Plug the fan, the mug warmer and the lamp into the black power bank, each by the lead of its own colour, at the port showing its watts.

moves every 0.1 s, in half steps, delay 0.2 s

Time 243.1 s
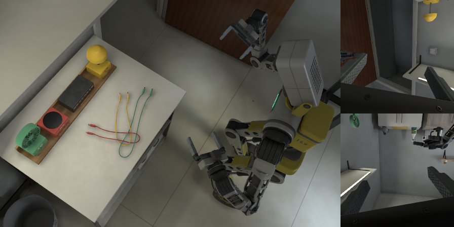C565 R600786458438507422576526441110e661849491 L568804364463507593410473466110e630859307

hold
B500500503
B500500510
B500500520
B500500530
R499500498 B500500540
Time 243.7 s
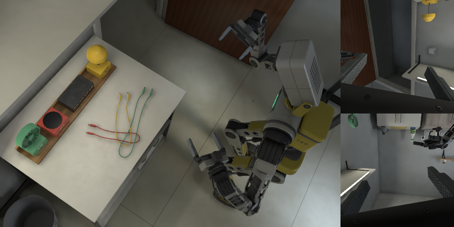C565 R599786457439507421578526443110e659849491 L568804362461507592411473464110e631859307

L500500497 B500500549
B500500557
B500500563
B500500568
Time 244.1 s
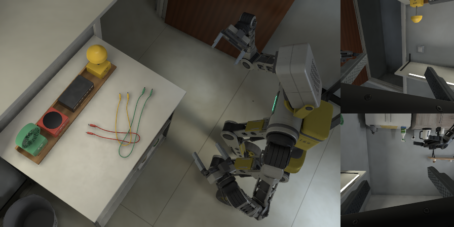C565 R591786447450507414584526453110e648849489 L573804348449507586416473453110e641859302

B500500573
B500500577
B500500579
B500500579
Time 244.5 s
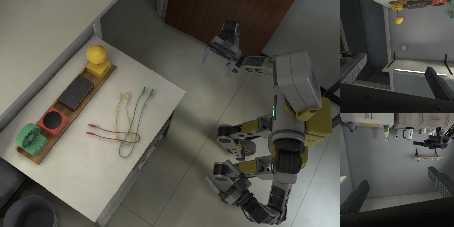C565 R580786425473507404593526475110e623849478 L586804325430507571430473434110e665859297

B500500579
B500500577
B500500573
R500500500 B500500568
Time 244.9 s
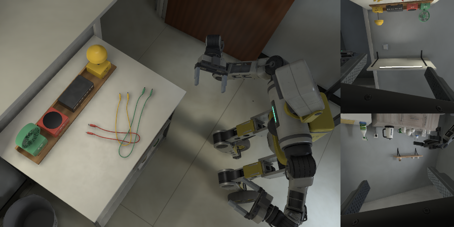C565 R574786405493507400596526495110e608849468 L602804308417507555446473421110e682859297

B500500563
B500500556
B500500548
B500500540
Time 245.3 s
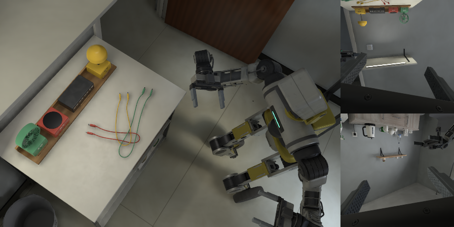C565 R574786384514507401595526515110e593849452 L620804296407507537463473411110e702859302

B500500531
L498500501 B500500521
R500500503 B500500510
L498500501 B503500502
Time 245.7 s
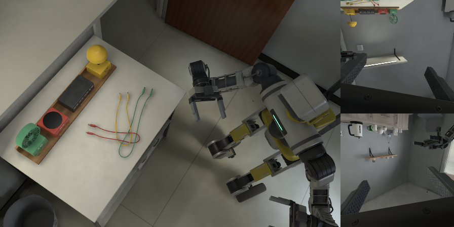C565 R575786373525507403593526526110e585849441 L631804290404507525474473407110e714859307

B510500499
B520500500
B530500500
B539500500
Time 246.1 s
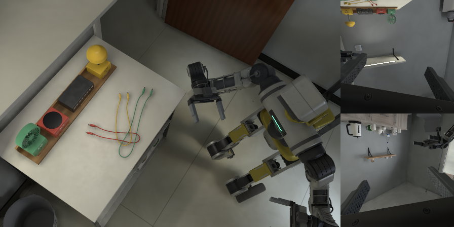C565 R572786371525507404593526526110e581849439 L628804289403507525474473407110e710859305

B547500500
B554500501
B559500501
B563500500
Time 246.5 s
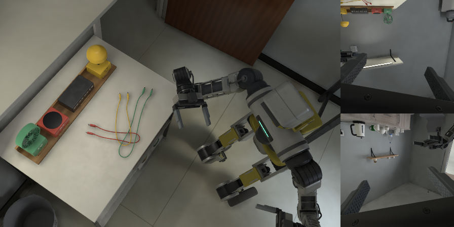C565 R556786364525507404593526526110e569849433 L613804281403507525474473407110e698859299

B566500500
B568500500
B567500500
B565500500
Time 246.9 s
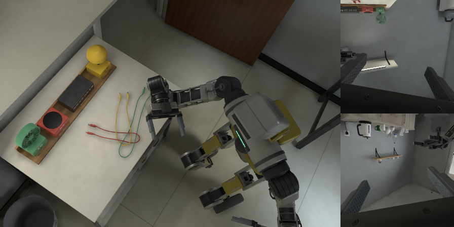C565 R531786352526507404593526527110e544849421 L587804269403507525474473407110e673859287

B562500500
B557500500
B551500500
B544500500
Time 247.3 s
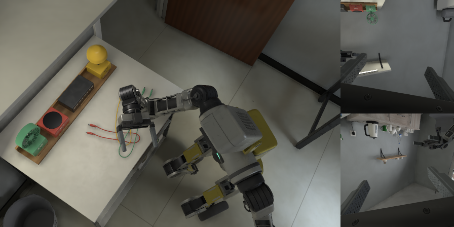C565 R502786338526507404593526527110e512849406 L559804256403507525474473407110e642859273

B536500500
B526500500
B517500500
hold
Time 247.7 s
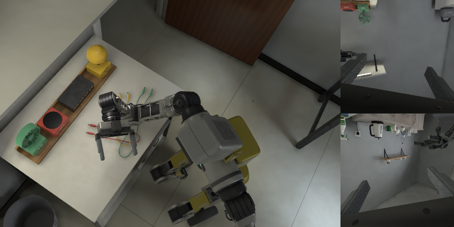C565 R487786331526507404593526527110e497849399 L544804249403507525474473407110e627859266

B501500495
B499500484
B500500471
L496500501 B501500460
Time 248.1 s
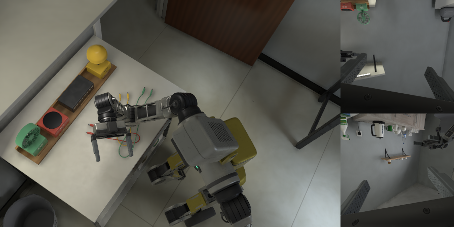C565 R486786333524507403593526525110e497849400 L541804249404507527472473408110e624859264

R500500503 B501500450
B500500441
B500500433
B500500428
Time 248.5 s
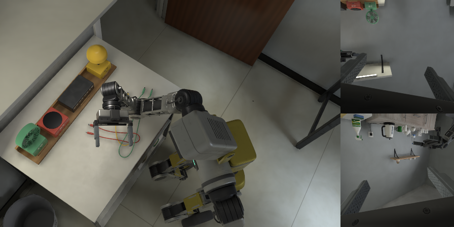C565 R485786345512507401596526513110e502849409 L528804255408507538461473412110e615859260

B500500425
B500500423
B500500424
B500500428
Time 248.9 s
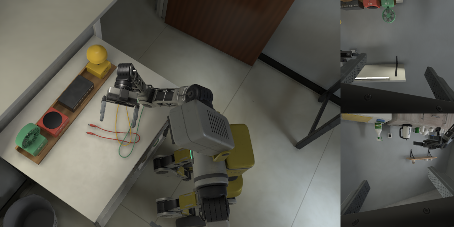C565 R487786370486507401596526489110e522849429 L507804272421507560440473425110e590859255

R500500500 B500500433
B500500439
B500500448
B500500458
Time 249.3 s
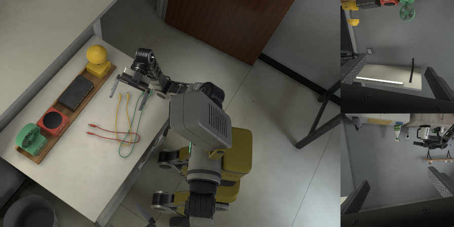C565 R493786390466507406591526469110e540849440 L493804290435507575426473439110e570859256

B500500469
R499500498 L502500499 B500500481
hold
hold
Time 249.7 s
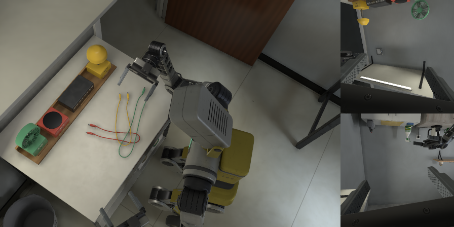C565 R498786399457507410588526460110e549849444 L487804299443507582420473446110e561859258

R500500497
hold
hold
R501500502501500502500 L498500501498502501460
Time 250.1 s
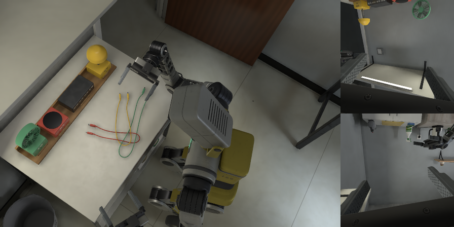C565 R498786398457507410588526460110e549849444 L488804299443507582420473446110e561859258

R507502505508496506500 L486494512491508505460
R514502509516490510500 L472490522484514509460
R519504513522488513500 L461486529476518513460
R522504513524486516500 L458484531473520515460
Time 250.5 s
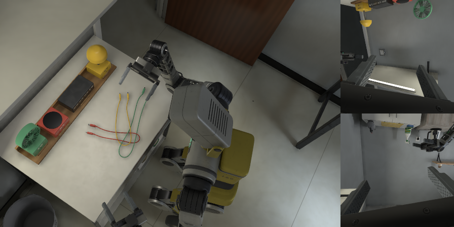C565 R499786399459510409588530463110e549848444 L486803301446509584419468451068e559858256

R522504516526486517500 L458484531473522515484
R522506516527486516500 L457486530475522514500
R522506516527484516500e501468531 L457484530473522515500
R522504516527484516500e510462542 L457484533475524517500
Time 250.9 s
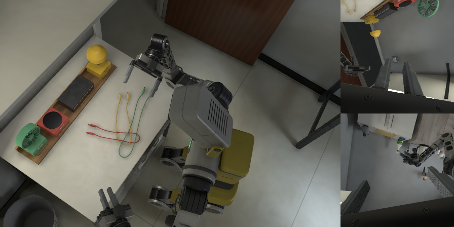C565 R504787402467524409586548482110e547842451 L475800308460522589417450475022e540844243

R522504516526486517500e517462544 L457484533475524517500
R520506517524486516500e520464541 L457484530473522515500
R520504517524486516500e520464538 L460486527475520514500e439422495
R519504515523486514500e519464534 L460488524478518514500e437448516
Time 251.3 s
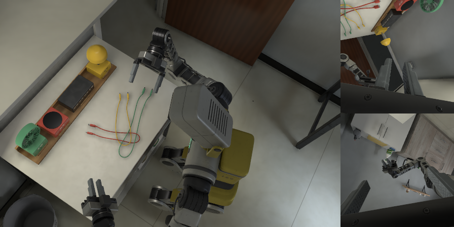C565 R509788406473539412580560502110e551834460 L466797316472536589421438501022e526825237

R519504515523486514500e519464531 L459486526478520514500
R519504518524486516500e522462531 L457486530476522515500
R519504518527486516500e522460531 L460490533473522515500
R520504517527486516500e522460528 L465498536473522515500
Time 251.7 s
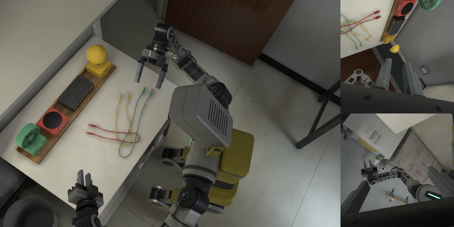C565 R513789409477550417573566520110e554828465 L458794320480548586429433521022e514817241

R521504518526486517500e525462526 L475510541473522515500
R520504520526486517500e525464523 L483524544473522515500
R520504520524486516500e526464520 L492538549475522517500
R519504518526486514500e524464519 L502550554475522517500
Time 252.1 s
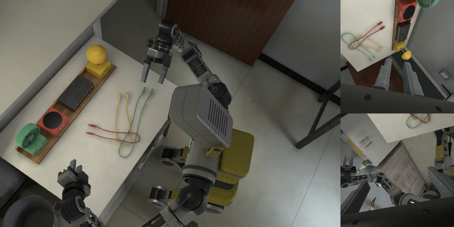C565 R517790413478563426561568541110e559819471 L451795329488563577443432546022e499812254

R519504518527486516500e526464517 L506556559473522515500
R519504518526486517500e526468514 L506558559473522515500
R520504520526486517500e527470513 L508558557473522515500
R518502521527484516500e530466513 L506558556473522515500
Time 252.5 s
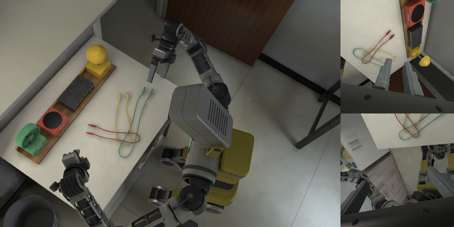C565 R521791417477574437547565560110e565811475 L451806341492576565460438568022e493812263

R517502520526484514500e532466512 L505558557473522515500
R517502520524486516500e532472509 L505558557473522515500
R517502520526486517500e535476509 L505558557473522515500
R517502520526486517500e535474507 L505558557475522517500
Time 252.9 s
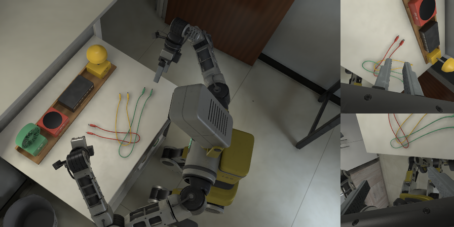C565 R525792421474583450532556577110e571804478 L453819353493587549480450584022e488812274

R517500520526486517500e534478505 L505558557476522515500
R517500520527486516500e535478507 L505556557475522514500
R517502520527486516500e540478503 L503556556473522515500
R517502520524486516500e545482500 L503556556473522515500
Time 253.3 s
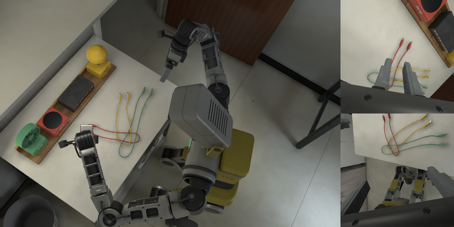C565 R529792426466588466514540590110e581798480 L454834367489594531503469595022e485812290

R516500518522488513500e537486500 L503556543481516511500
R512500514518490511500 L503556524490510506500
R507500508511494506500 L499540508495504504500
R503500503504498502500
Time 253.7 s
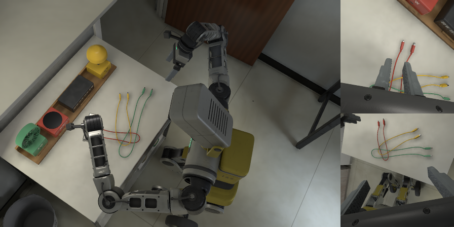C565 R533792430461589477503527596110e587795480 L454844376484597519516484597022e484812300

L501502502
hold
hold
L498510513
L495524531
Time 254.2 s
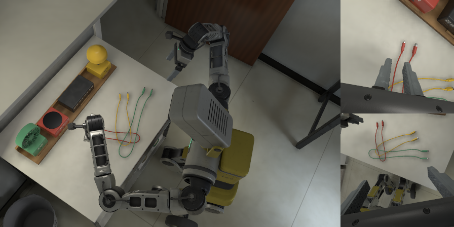C565 R533792430459589479501523597110e589795480 L454848377483597518518485597022e485815301

L493532543
L491536548
L491538548
L490536549
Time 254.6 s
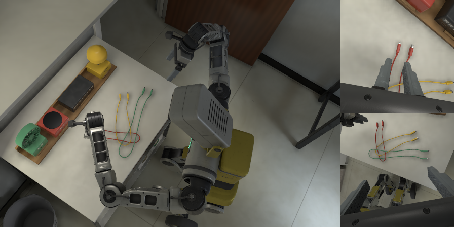C565 R533792430459589479501523597110e589795480 L453852383483597518518485597022e485816306

L491534545502500499500
L492530536
L496518522
L498506510
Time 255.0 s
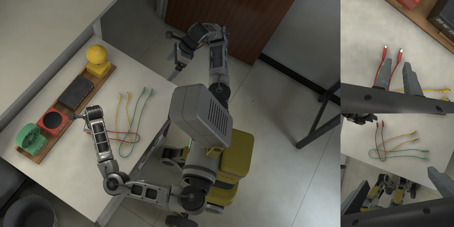C565 R533792430459589479501523597110e589795480 L451861394484597518517485597022e489817319

hold
L500500500
hold
L492516499
L479540503498500501500
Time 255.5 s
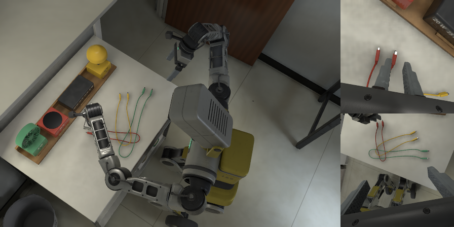C565 R533792430459589479501523597110e589795480 L451863396484597518517485597022e489817320

L480546504
L488536505
L495530504
L500530506
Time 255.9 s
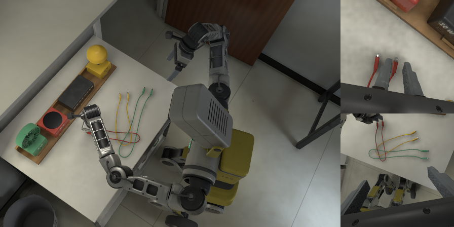C565 R533792430459589479501523597110e589795480 L447870397483597517517485597022e491820324

L500522503
hold
hold
hold
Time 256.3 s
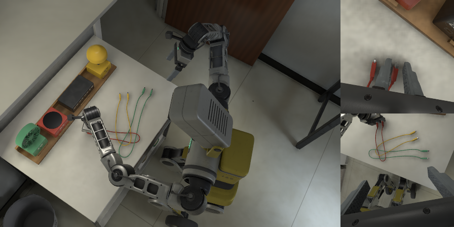C565 R533792430459589479501523597110e589795480 L447876397483597518517485597022e492821325

L500500500500500500478
hold
hold
hold
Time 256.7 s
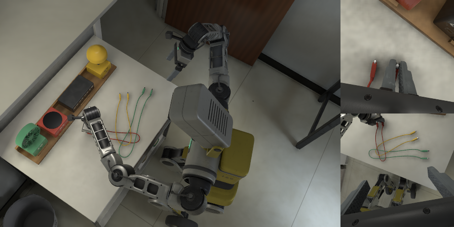C565 R533792430459589479501523597110e589795480 L447875397483597518518485597007e492821325

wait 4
R500504500 L500474500
R500508500500498500500 L500446500e488472492
R500510500499498498500 L500432500501500502500
R500510500497498497500 L504432499503500500500
R502512499497498497500 L509428498510498502500
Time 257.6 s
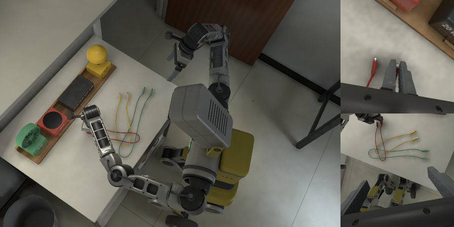C565 R533793430460589478500524597110e591795480 L447868397483597518517485597007e490817323

R502514499499498498500 L514422495517496504500
R502514499499496498500 L519420494521496506500
R500514500497496497500 L520418496524496506500
R500516500499498496500 L522418494524496506500e489490454
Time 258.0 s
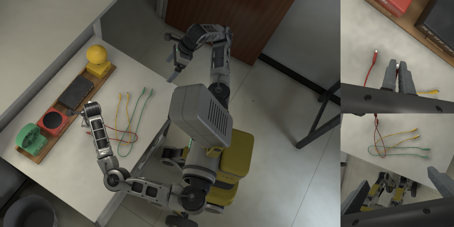C565 R533796430461589477499525597110e594795480 L449854397481595524516479596007e487815318

R502514499497498497500 L522418492524496506500e490488455
R502514499497498497500 L520418493525496507500
R503516500497498497500 L522416494525494507500
R502516499497496497500 L520416493524494506500
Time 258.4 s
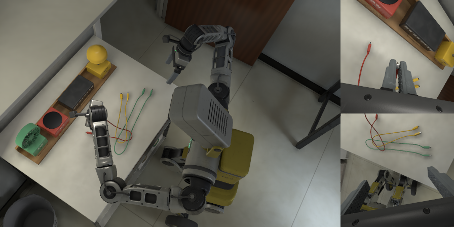C565 R533799430464590474497527596110e598794479 L454833395474587542515460591007e485813306

R502516499 L522416492524496506500
R500514500500498497500 L522418492524496506500
R500514500499498496500 L520416493525496507500
R500514500497496497500 L520416493524496509500
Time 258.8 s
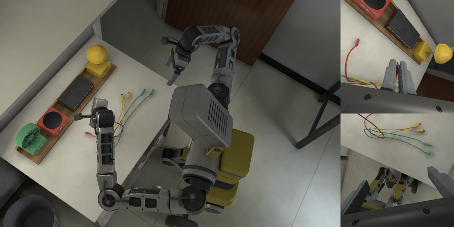C565 R534803430467590472496528596110e602793478 L459815393468576556514445582007e484811301

R502514499497498497500 L522416492524496509500e497478484
R503514500497498497500 L522414492524496506500
R502516499497496497500 L522414492524496506500
R502516499 L522416492524496506500
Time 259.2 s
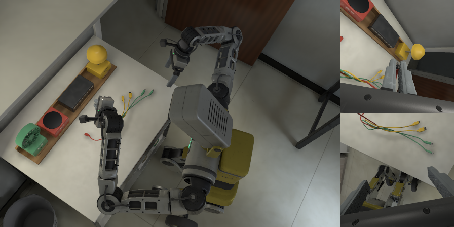C565 R534806430470590470495530595110e604793478 L463799392462564567515433573007e483808298

R502514499499498496500 L522416492522496507500
R502514499499498496500 L523416490522496507500
R500516500497498497500 L523416490521496506500
R500516500497498497500 L525414489521496506500
